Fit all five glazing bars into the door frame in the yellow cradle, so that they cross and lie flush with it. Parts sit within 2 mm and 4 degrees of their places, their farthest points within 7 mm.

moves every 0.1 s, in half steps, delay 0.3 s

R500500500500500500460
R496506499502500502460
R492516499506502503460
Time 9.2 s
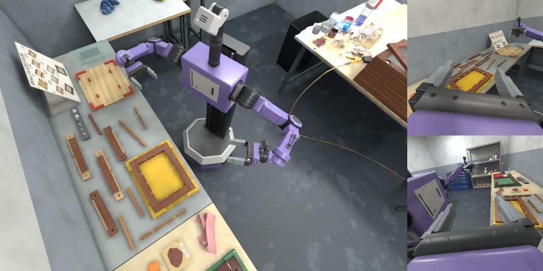C563 R438710438572507431431497428094e429741547 L537705340402507516518530594094e632739394

R480538497511504508467
R468562497518508513500
R454586494525512518500
R444606493531514523500
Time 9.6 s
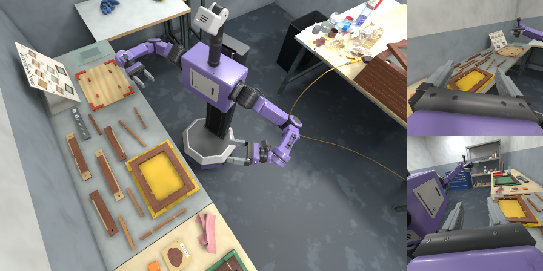C563 R437712438571509431431498428054e429740547 L537705340402507516518530594094e632739394

R439616492533516524500
R434622493534516526500
R434622493536516526500
R434622495538516527500
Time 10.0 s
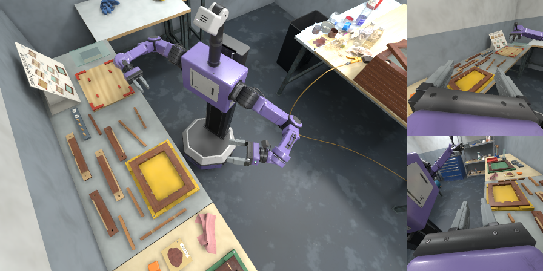C563 R429726437565526429426500433028e429738548 L537705340402507516518530594094e632739394

R434622495536516526500
R436620495536516526500
R442616494532514526500
R453608492527512521500
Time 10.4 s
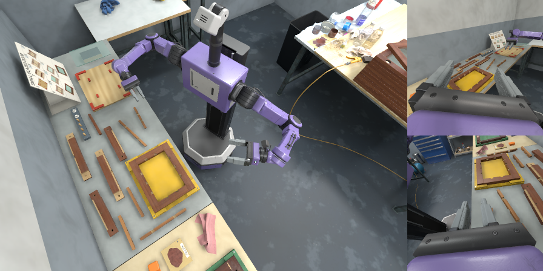C563 R418747436553549431420502440028e427733548 L537705340402507516518530594094e632739394

R469596491518508515500
R486580489511506510500
R498560489
R501540492
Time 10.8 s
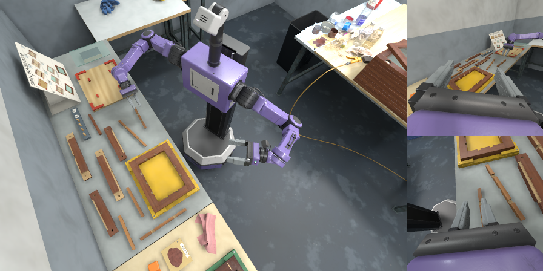C563 R409766435540567438416501446028e422728546 L537705340402507516518530594094e632739394

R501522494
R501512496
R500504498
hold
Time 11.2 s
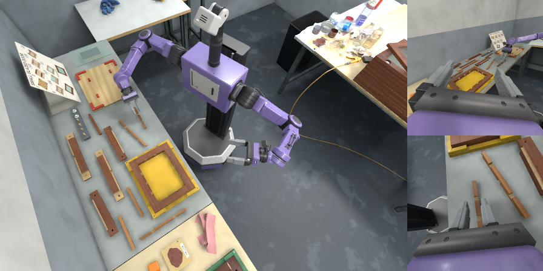C563 R408776433537570439415500448028e419726543 L537705340402507516518530594094e632739394

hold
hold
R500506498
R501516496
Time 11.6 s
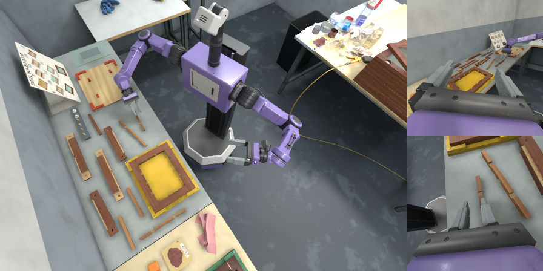C563 R408777433537571439415499448028e419725543 L537705340402507516518530594094e632739394

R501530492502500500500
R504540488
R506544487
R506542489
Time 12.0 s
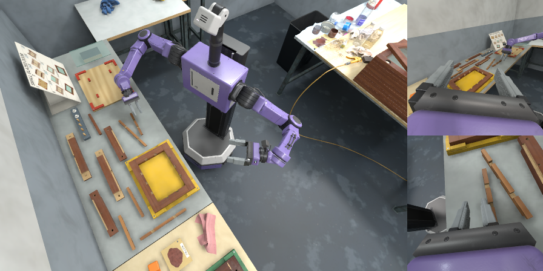C563 R408779432537571439415500448028e418725543 L537705340402507516518530594094e632739394

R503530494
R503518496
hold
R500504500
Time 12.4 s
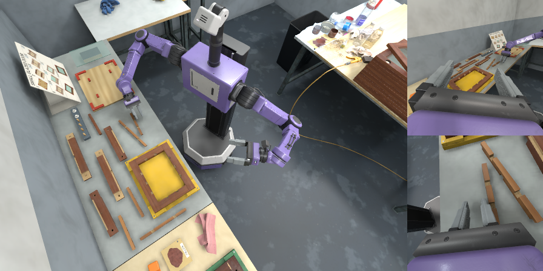C563 R409786430537571440415500448028e415722539 L537705340402507516518530594094e632739394

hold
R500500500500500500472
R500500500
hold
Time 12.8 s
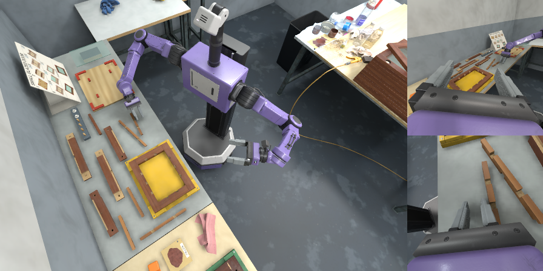C563 R409788430537571440415500448028e414721538 L537705340402507516518530594094e632739394

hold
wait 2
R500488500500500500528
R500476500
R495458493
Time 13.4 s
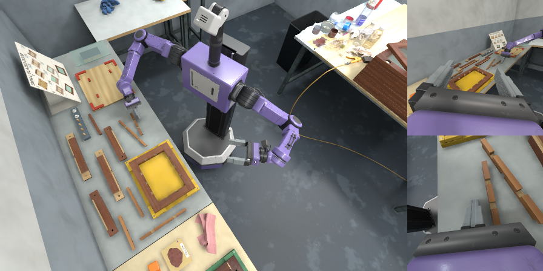C563 R409788430537571440415500448000e414721538 L537705340402507516518530594094e632739394

R491450482
R479458466
R471472453
R471486453
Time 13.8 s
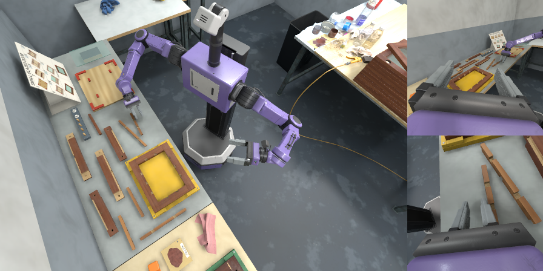C563 R409783429536571440415500448028e415722539 L537705340402507516518530594094e632739394

R478494462
R488498478
hold
hold
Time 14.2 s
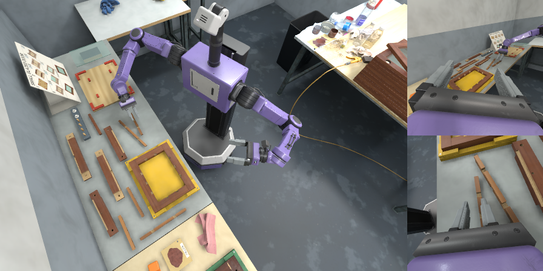C563 R405779422537571440415500448028e410715532 L537705340402507516518530594094e632739394

hold
R500506498
R503514496
R505526493
R506536491
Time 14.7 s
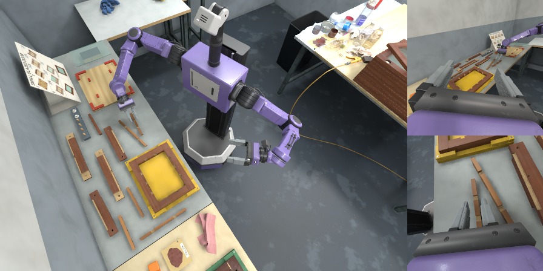C563 R404778420537571440415500448028e408712529 L537705340402507516518530594094e632739394

R506542489
R506538491
R503528492
R501516496
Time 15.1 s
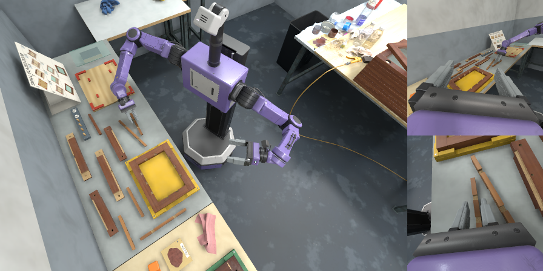C563 R404782419537571440415500448028e406710526 L537705340402507516518530594094e632739394

R500508500
hold
hold
R500500500500500498472
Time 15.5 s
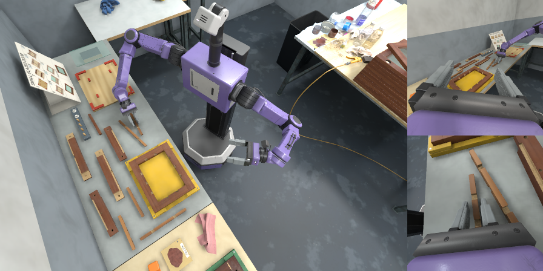C563 R405787418537571440415500448028e405709522 L537705340402507516518530594094e632739394

hold
hold
hold
hold
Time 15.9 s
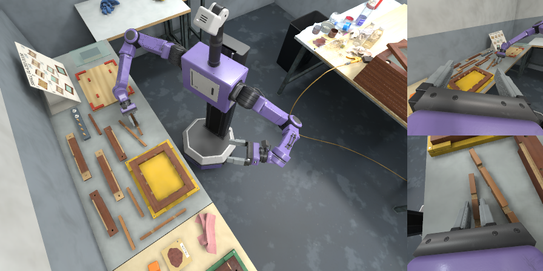C563 R405788418537571440415500448013e405709522 L537705340402507516518530594094e632739394

hold
R500490500
R502478500
R502454498
R503434494500504500500
R509426481500510500500
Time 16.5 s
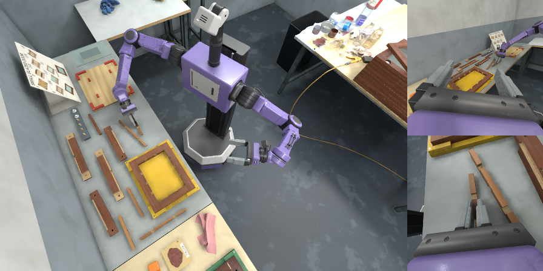C563 R405788418537571440415501448013e405709522 L537705340402507516518530594094e632739394

R518432464500518500500
R530452442500528500500
R537472425500536500500e485466459
R540486416498540500500
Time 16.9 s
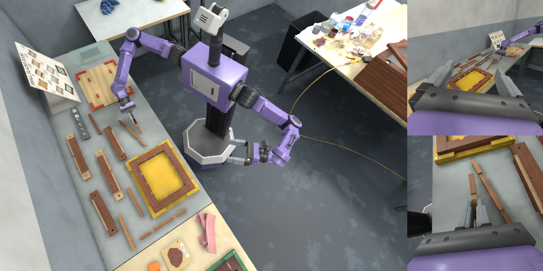C563 R405778417536571439414500450013e406710526 L537705340402507516518530594094e632739394

R542492416498542500500
R542494420498540502500e488416405
R540496428498538500500e492430401
R540496430498534500500e492464412
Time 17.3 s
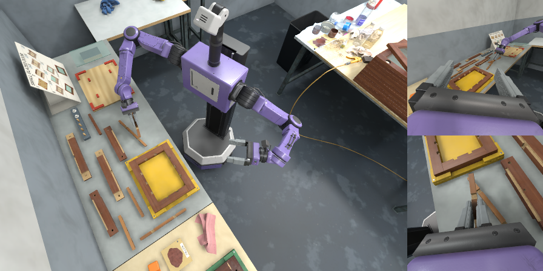C563 R411772406524572434406501466013e405704521 L537705340402507516518530594094e632739394

R543498426498538500500
R542496418498542500500
R543494410498548500500
R544492406498550500500
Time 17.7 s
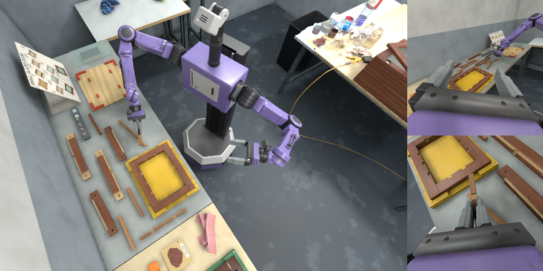C563 R417772393508571431401500488013e403693505 L537705340402507516518530594094e632739394

R548494405498550500500
R550496407498548500500
R550496409498548500500
R549496411498548500500
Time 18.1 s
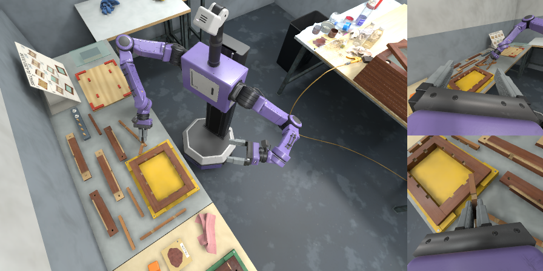C563 R425771379490572431401500513013e402695487 L537705340402507516518530594094e632740394

R549496411498550500500
R549498413500548500500
R551496413500548500500
R551498415500548500500
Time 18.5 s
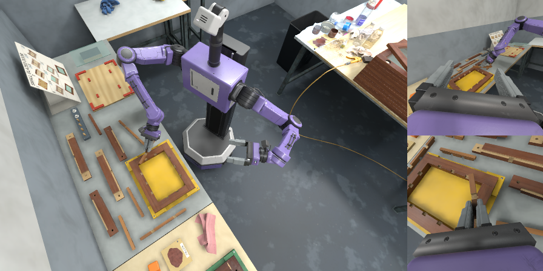C563 R433770363472571435408500540013e409695463 L537705340402507516518530594094e632740394

R550498417500548500500
R550500421500546500500
R544508430500538500500
R536520445500530500500
